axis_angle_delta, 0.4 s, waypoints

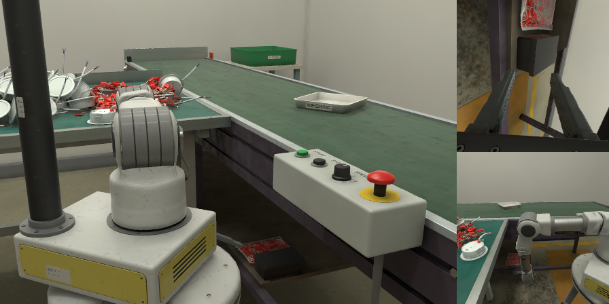R 503 40 92, 62 -61 -49, 35 -35 87, 50. Camera -644 -438 769, 88 38 -29, 39 -92 0

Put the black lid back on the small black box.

done
